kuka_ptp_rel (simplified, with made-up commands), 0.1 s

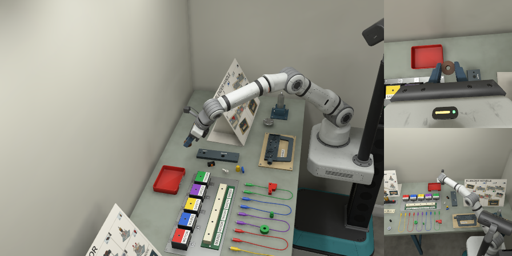R joints -40 44 57 -24 55 -132, 694 443 166, 54 2 -84, 5 -100 1, 31. Torso joints 415. Base. Camera 202 1760 1269, 27 -76 -59, -95 -30 -5

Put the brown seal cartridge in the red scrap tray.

PTP_REL {A1 -0.22, A2 4.22, A3 -5.89, A4 1.53, A5 0.89, A6 -3.37}
GRIP(0.9)
